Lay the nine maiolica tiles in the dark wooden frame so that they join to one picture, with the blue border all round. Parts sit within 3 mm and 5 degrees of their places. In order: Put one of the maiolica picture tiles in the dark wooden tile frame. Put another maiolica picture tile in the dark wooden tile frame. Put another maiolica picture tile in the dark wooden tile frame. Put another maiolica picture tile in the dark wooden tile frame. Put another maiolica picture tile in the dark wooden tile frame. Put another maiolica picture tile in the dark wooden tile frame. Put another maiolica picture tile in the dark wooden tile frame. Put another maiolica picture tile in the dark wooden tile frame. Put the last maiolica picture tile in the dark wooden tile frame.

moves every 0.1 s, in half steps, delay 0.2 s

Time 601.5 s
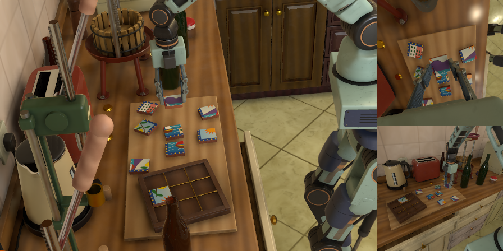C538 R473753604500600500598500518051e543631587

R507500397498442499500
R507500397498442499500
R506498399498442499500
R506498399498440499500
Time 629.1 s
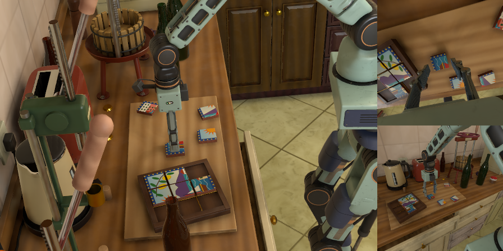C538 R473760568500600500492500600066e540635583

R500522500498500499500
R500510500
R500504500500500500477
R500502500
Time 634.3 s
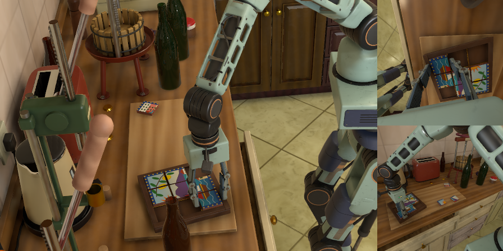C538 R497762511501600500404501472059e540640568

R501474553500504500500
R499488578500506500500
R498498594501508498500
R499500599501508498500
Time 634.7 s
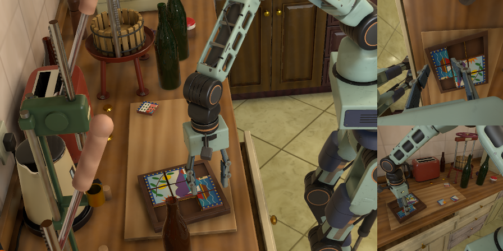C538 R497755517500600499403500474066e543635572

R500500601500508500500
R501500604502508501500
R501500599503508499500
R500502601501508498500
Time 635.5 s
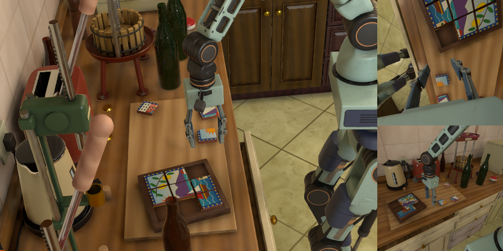C538 R496755561500600499401500486066e551624595

R500520557501504498500
R500522532
R500518513
R501510504
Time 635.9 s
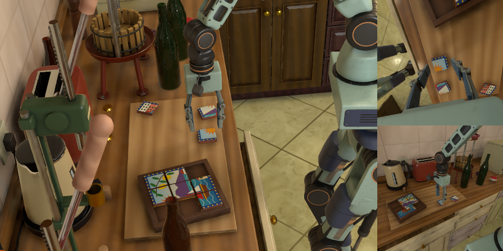C538 R496758579501600499400500490066e552624602

hold
hold
R501514498
R501526498
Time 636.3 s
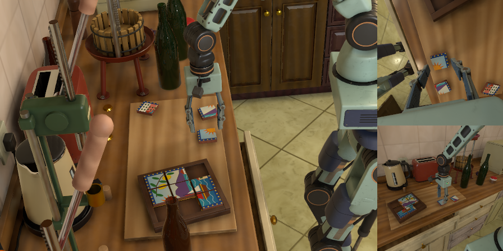C538 R496760580501600500400501491067e550625603

R501528498
R501522498
R500512500
R500506500499500502477
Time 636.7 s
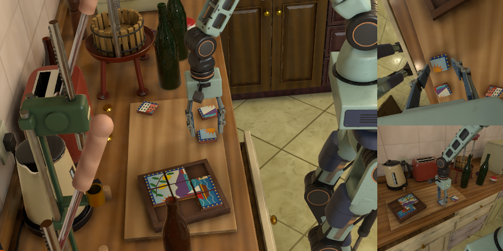C538 R497765580501600500400501491066e548627602

hold
R501500498
hold
hold
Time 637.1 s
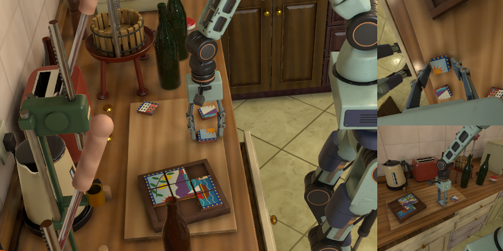C538 R497766580500600500400500491060e547627602

hold
hold
hold
R500472500
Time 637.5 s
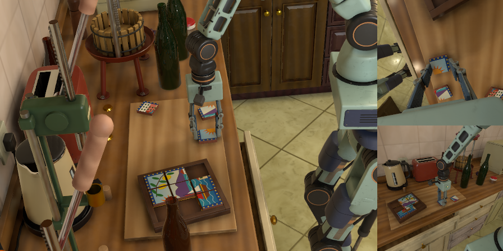C538 R497766580500600500400500491051e547627602

R499446496
R491436476
R481444449501498498500
R470466425501494498500
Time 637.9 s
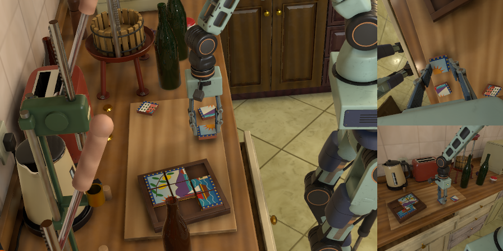C538 R496760579500600500400500491051e551624602

R466490411500494500500
R466500405500494500500
R465500404499492502500
R466500406499492502500
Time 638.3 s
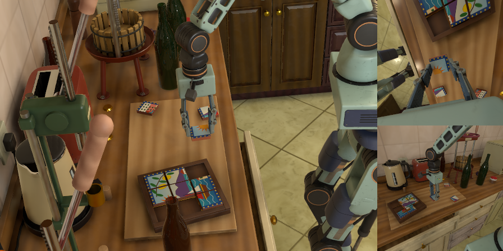C538 R491753565501600500401501488051e549625596

R466498406497494501500
R465498404497494501500
R464500406499494502500
R465500404499492502500
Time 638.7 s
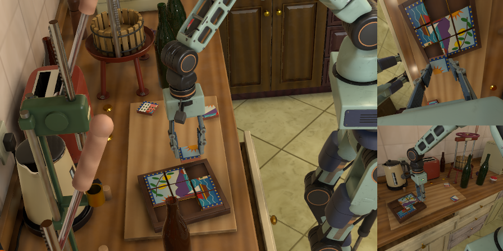C538 R483753543501600500402501482051e541633586

R465500404499492502500
R466500406499494502500
R467504409497494501500
R472512425497494501500
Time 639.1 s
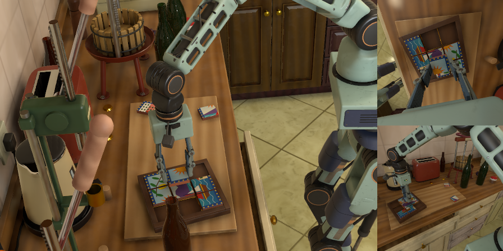C538 R476753522501600501403501477051e535644573

R480520447
R489520471
R494514487
R497506497
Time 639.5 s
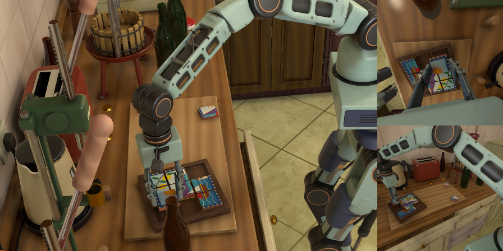C538 R470756506501600500404501473051e531657562

hold
hold
hold
hold
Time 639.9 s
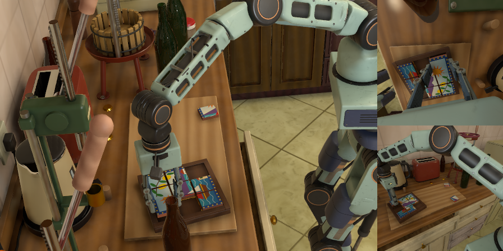C538 R469758504500600500404500473051e530660560

R500506500500498500500
R503512499
R503516499
R500514500
R500512500
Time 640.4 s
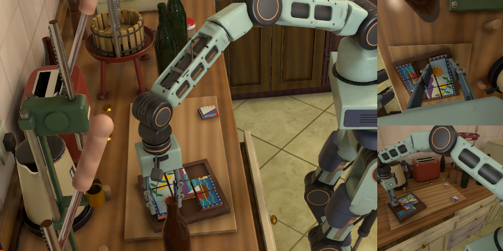C538 R469760504500600500404500472051e530660560

R500512500
hold
hold
hold
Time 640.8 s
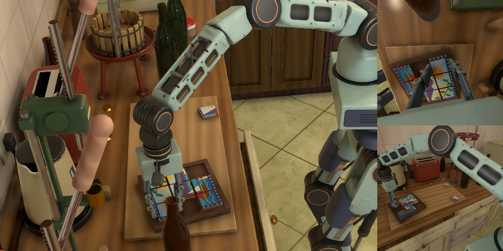C538 R469763504500600500404500472051e530662560

R500500500500500500510
R500500500500500500508
hold
hold
hold
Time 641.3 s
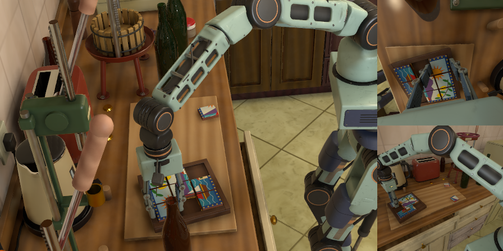C538 R469762504500600500404500472061e530662560

hold
R500482500
R499464504500502500507
R496462526500514500500
R492474554500530500500
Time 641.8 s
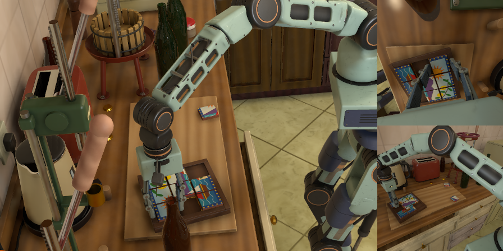C538 R469761504500600500404500472060e530661560

R488486580500544500500
R486496594500554500500
R486500601501558498500
R486500601501556498500
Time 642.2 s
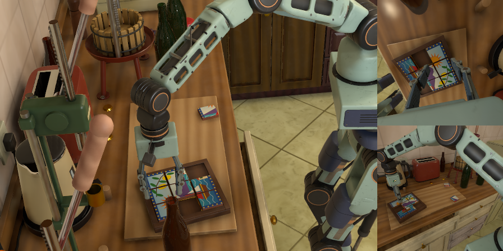C538 R467755514500600500400500493066e531653567

R486500601500556500500
R486500601500558500500
R486500601500556500500
R484500600500556500500
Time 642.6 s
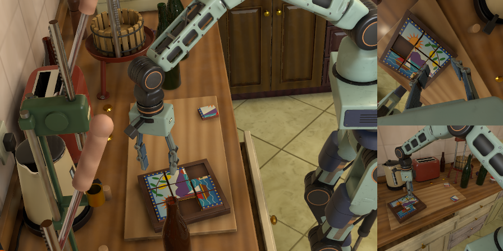C538 R464755537500600500407500536066e532646577

R485500602501558498500
R485500602501556498500
R484500600500556500500
R484500598502556501500
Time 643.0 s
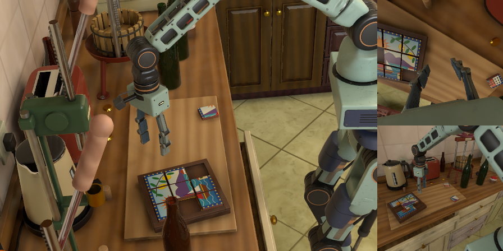C538 R461755559500600499432501573066e533642585

R485500602502558501500
R485500602500558500500
R485500602500558500500
R486500601500556500500
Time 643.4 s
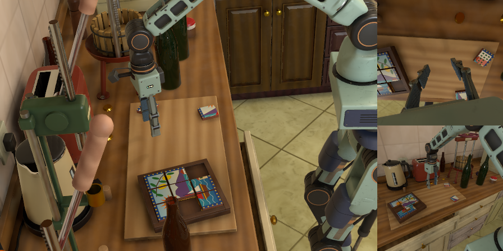C538 R457755582500600500469500595066e533642593

R486502601502556501500
R484504598502554501500
R488514580500546500500
R491522558500532500500
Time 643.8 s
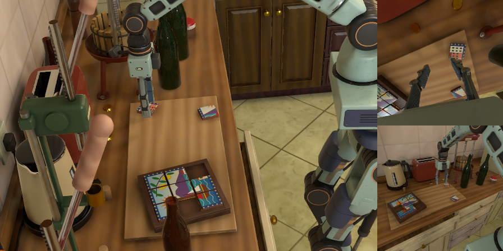C538 R453755604500600500513500599066e531644600

R494522532502518501500
R497516514502508501500
hold
hold
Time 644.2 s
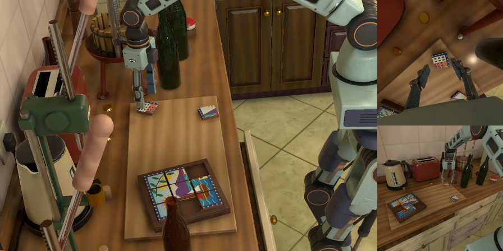C538 R451759618500600500538500592066e529649604

hold
R500516500
R500530500
R500530500
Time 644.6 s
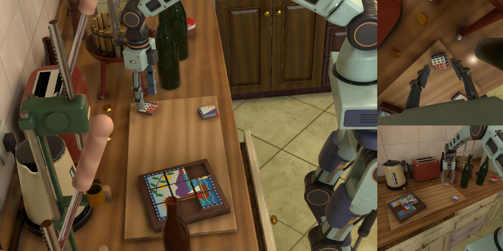C538 R451760618500600500539500592066e528649604

R498520499
R500512500
R500504500500500500477
hold
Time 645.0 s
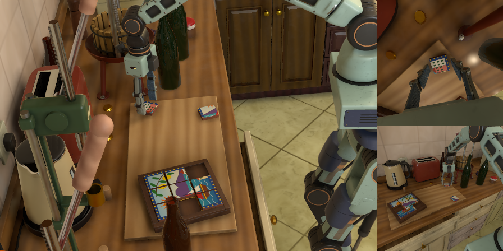C538 R451766618500600500539500592067e527652605

R503500499
hold
hold
hold
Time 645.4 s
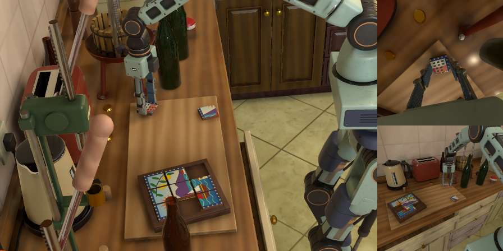C538 R451766618500600500539500592052e527652605

R500474500500500500490
R501446496500502500500
R513434475500508500500
R526444447499516502500
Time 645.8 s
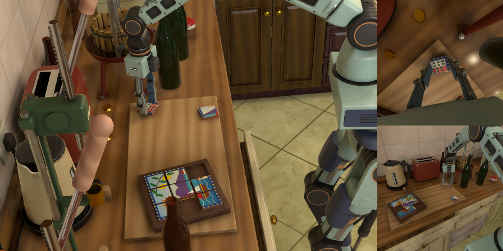C538 R451764618500600500539500592051e527651604

R536464423499524502500
R544480407499530502500
R546494399497532501500
R547498398497532503500
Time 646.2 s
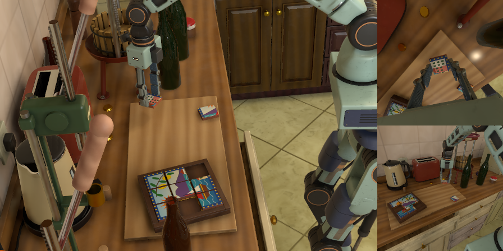C538 R456753608498600500550501587051e534640598

R548500400497532503500
R547500402497532501500
R548500400497532501500
R546498399497532501500
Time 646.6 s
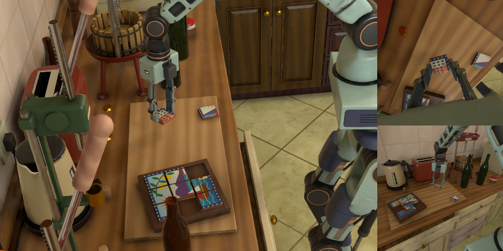C538 R467752586496600499569504572051e543632586

R545498401496532501500
R547500402496532501500
R548502400495532503500
R545504401497530503500
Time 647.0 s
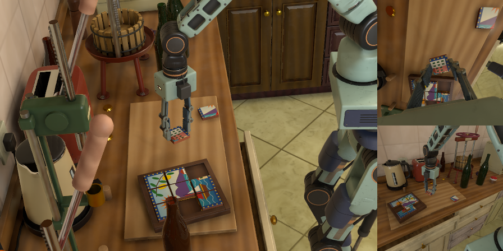C538 R477752564494600498585506553051e550627575

R537512422497524501500
R527520444497518501500
R516522470498510499500
R507516485498504499500
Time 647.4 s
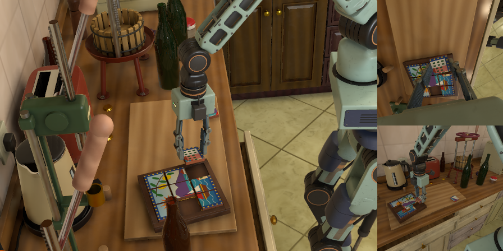C538 R487753543492600498594509533051e557626564

hold
R500502500
hold
hold
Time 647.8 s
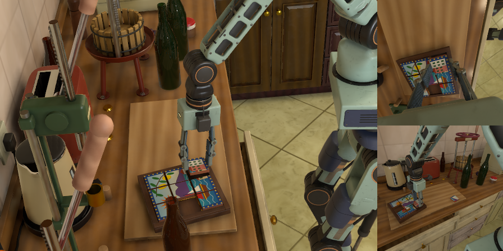C538 R489757539492600497596509528051e557627561

R499506502
R499512504
R499514502500502500500
R498514499
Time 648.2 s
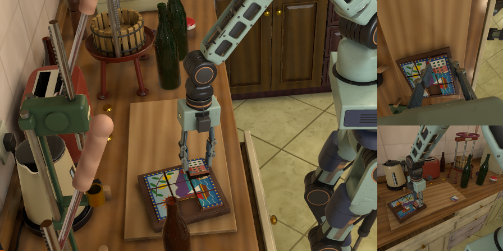C538 R489758539492600497596509528051e557628561

R500512500
R500512500
hold
hold
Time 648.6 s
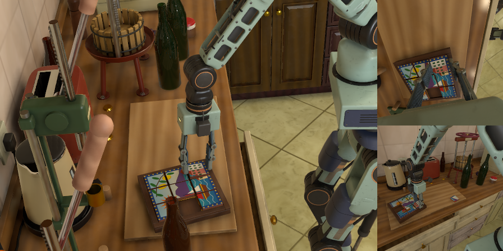C538 R489761539492600497596509527051e555629561

R500502500500500500510
R500502500500500500508
hold
hold
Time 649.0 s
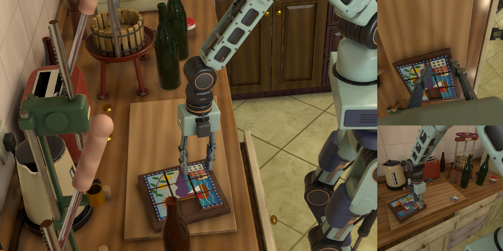C538 R489762539492600498596509527057e555630560

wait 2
R500480500
R501464504500500500507
R504464527
R506474552501500498500
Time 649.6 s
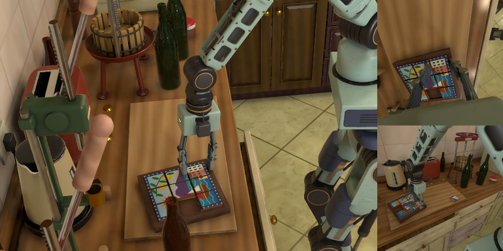C538 R489760539492600498596509527059e556629561

R510486579501500496500
R513496593501500496500
R513500599501500496500
R513502599501500496500
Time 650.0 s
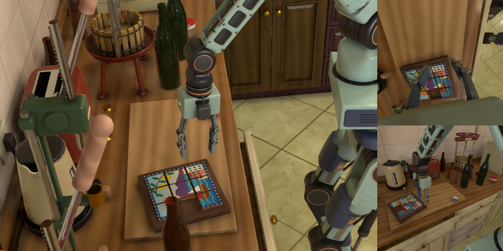C538 R490754550493600498596508527066e559624567

R513502599501500496500
R515500600502502494500
R513500599
R513502599501500496500
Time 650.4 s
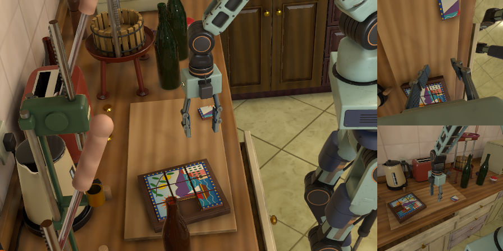C538 R493754572495600498596505527066e558621577

R513502601502500494500
R512506597
R510516577
R510524554503500497500
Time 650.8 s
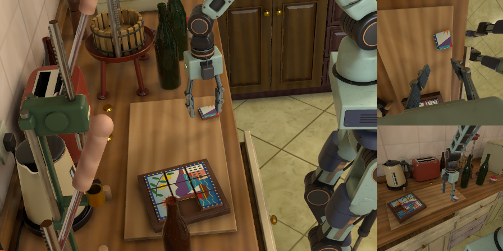C538 R496754594499600499596502527066e557620586

R504524531
R500520513
R501510504
hold
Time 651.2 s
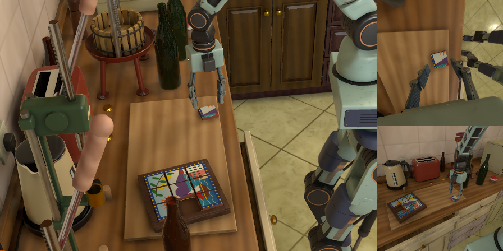C538 R498759607501600500596499527066e554622591

hold
hold
R500514500
R500526500500502500500
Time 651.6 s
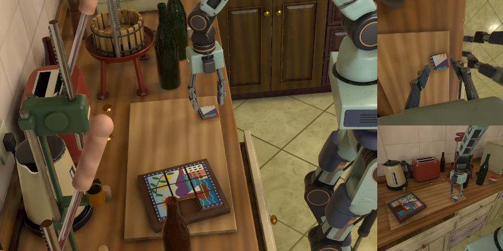C538 R498760608501600500596499527066e553623592

R498528499
R500522500
R500512500
R500504500499500502477
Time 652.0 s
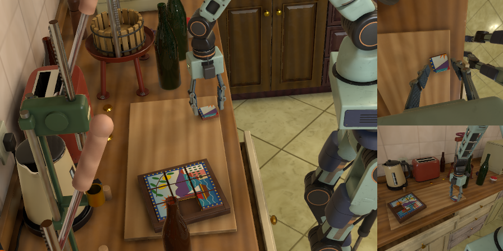C538 R498765608501600500597499526066e550625592

R499500502
hold
hold
R500500500
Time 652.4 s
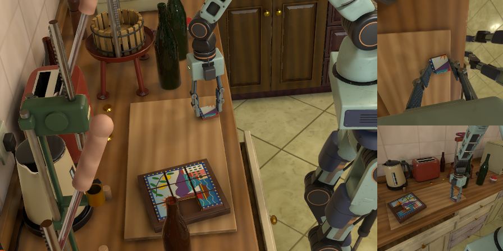C538 R498766608500600500597500526052e549625592

hold
hold
R500474500
R499446496500498500500
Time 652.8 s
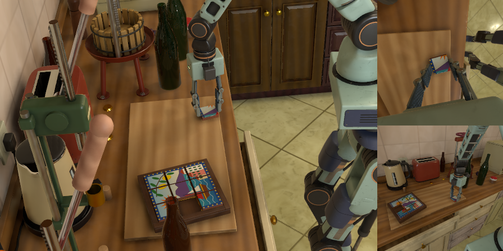C538 R498766608500600500597500526051e549625592

R498436474502488501500
R494444449503476499500
R487466424503466499500
R485484406503458499500
